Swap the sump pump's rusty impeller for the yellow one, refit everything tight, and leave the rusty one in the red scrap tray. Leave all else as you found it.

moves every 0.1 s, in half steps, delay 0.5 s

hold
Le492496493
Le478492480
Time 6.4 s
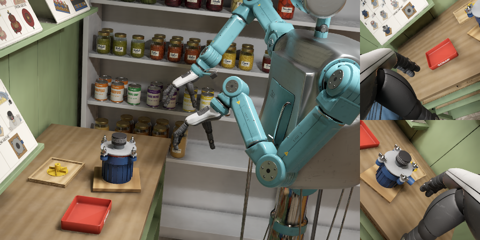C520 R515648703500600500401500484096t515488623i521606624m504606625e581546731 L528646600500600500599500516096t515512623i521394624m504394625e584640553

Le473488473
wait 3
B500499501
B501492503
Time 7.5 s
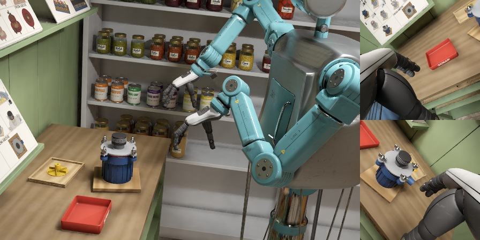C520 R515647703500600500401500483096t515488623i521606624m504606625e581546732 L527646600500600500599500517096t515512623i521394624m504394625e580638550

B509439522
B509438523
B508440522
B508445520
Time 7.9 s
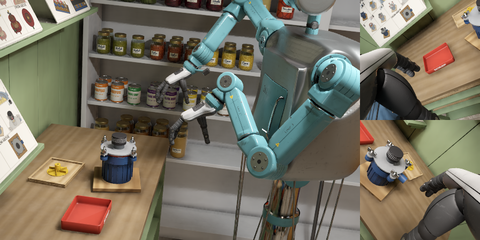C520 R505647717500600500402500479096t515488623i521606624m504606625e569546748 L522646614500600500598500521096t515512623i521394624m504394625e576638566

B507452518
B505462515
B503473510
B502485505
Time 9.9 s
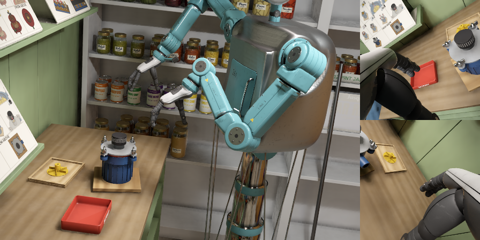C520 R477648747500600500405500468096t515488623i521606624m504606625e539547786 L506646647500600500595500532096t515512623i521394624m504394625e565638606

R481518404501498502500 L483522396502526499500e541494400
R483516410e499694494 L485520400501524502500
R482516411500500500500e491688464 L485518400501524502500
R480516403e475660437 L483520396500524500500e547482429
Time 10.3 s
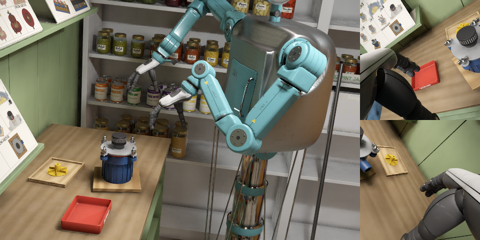C520 R475649740500600500405500467096t515488623i521606624m504606625e538552788 L505647640500600500596500527096t515512623i521394624m504394625e565638599

R480518398500498500500 L481522391500524500500e543478435
R480518398 L483524392500524500500
R481516400 L484522394500526500500
R483516401 L482520395500526500500
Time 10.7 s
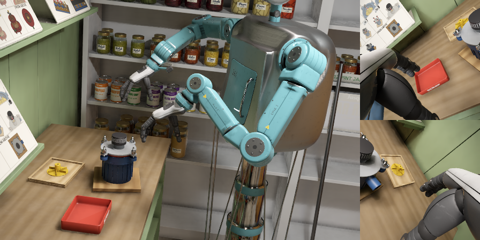C520 R470653718500600500406500467096t515488623i521606624m504606625e534593786 L500652616500600500600500506096t515512623i521394624m504394625e575635574

R481518402 L482520395501524502500
R480518403500498500500 L482520395501524502500
R482516412 L482522395500526500500
R486512429 L482522395498526501500
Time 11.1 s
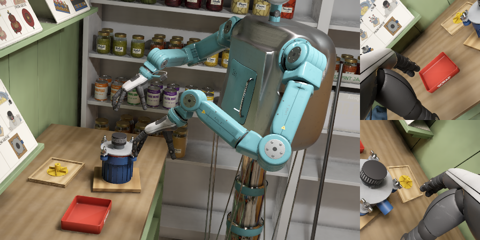C520 R466656697501600500406501466096t515488623i521606624m504606625e525616768 L496657593501600500599499488096t515512623i521394624m504394625e583629560

R492508453 L486518406498522501500
R496504479499500503500 L489514425500518500500
L493510450500514500500
hold
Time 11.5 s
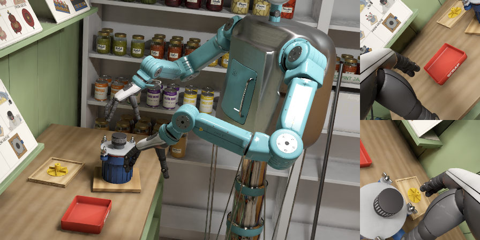C520 R461660677501600500406501465096t515488623i521606624m504606625e518625749 L492662570501600501595500469096t515512623i521394624m504394625e585622552

L498502496
L500500500
hold
hold
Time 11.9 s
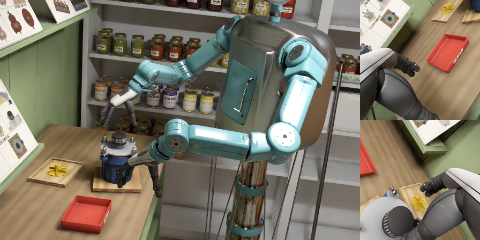C520 R460661670500600500406500465096t515488623i521606624m504606625e516626743 L489665554500600501590500457096t515512623i521394624m504394625e580617550

hold
R500498500e495502503 Le502508499
Re492506502 Le503512496
Re494512501 Le502512495
Re493514499 Le501512493
Re491518500 L500498500e501516493
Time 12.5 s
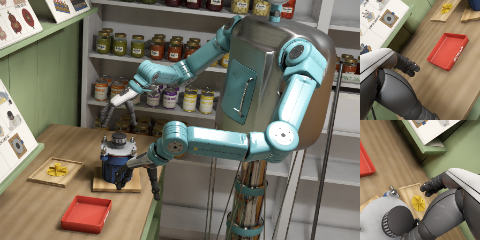C520 R460661671500600500406500465096t515488623i521606624m504606625e517626743 L489665553500600500590500456096t515512623i521394624m504394625e580617550

R500498500e490520498 Le501520493
Re490522498 Le500522491
Re487524497 Le500522491
Re485526497 Le499524489
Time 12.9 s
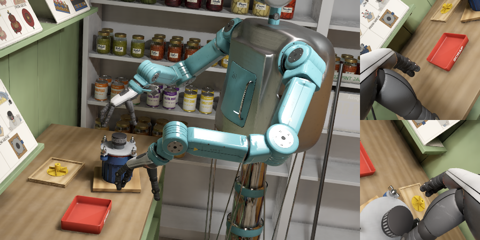C520 R460661671500600500406500465096t515488623i521606624m504606625e515628743 L489665553500600500590500456096t515512623i521394624m504394625e580620549

Re485528497 L500498500e497526490
Re484528495 Le497528490
R500498500e482528496 Le497528490
Re481530494 Le495528489
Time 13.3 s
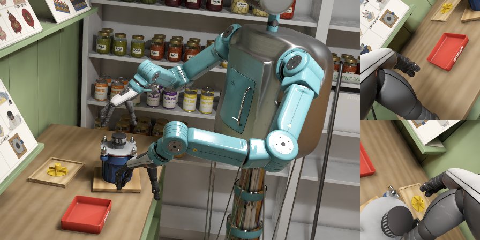C520 R460661671500600500406500465096t515488623i521606624m504606625e513633743 L489665553500600500590500456096t515512623i521394624m504394625e580624547

Re480530492 Le495530489
Re480530492 Le495530489
Re479530490 Le493530490
Re479530490 L500500500500500500500e493530490
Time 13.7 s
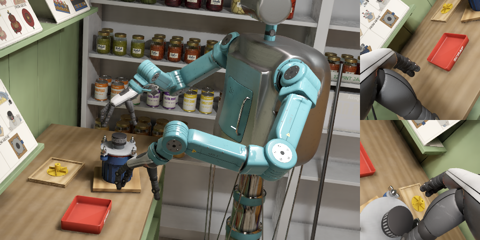C520 R460661671500600500406500465096t515488623i521606624m504606625e509639742 L489665553500600500590500456096t515512623i521394624m504394625e579630545

Re478528489 Le491530491
Re478528489 Le491528491
R500500500e478526489 Le490528489
Re478526487 Le488528490
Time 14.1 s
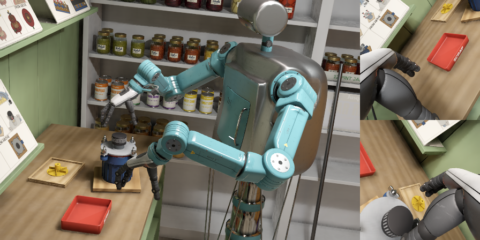C520 R460661671500600500406500465096t515488623i521606624m504606625e505645741 L489665553500600500590500456096t515512623i521394624m504394625e578636543

Re478526487 Le487528491
Re477526485 Le487528491
Re477526485 L500502500e487528491
Re479522486 Le487524493
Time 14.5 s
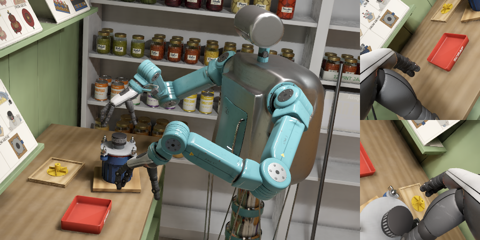C520 R460661671500600500406500465096t515488623i521606624m504606625e501651738 L489665553500600500590500456096t515512623i521394624m504394625e576643541

R500500500e483516488 Le488520495
R500502500e486514489 Le491516496
Re487514491 Le491514496
Re489510492 L500502500e494512496
